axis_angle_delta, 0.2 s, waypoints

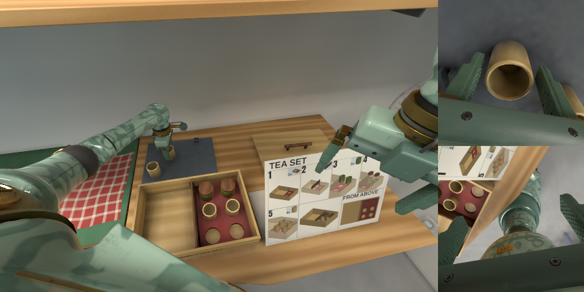R 343 -115 389, 0 1 -100, -21 -98 -1, 110. L 476 448 46, -1 0 -100, -90 -45 1, 62. Base. Head 25 48. Camera 116 33 642, 61 28 -74, 42 -91 0

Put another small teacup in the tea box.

right position: 0.0 0.0 0.0
left position: 0.0 0.0 0.0; rotation: 0.90 -0.37 0.25 0.1; gripper: 5.5
base: 0.0 0.0 0.0
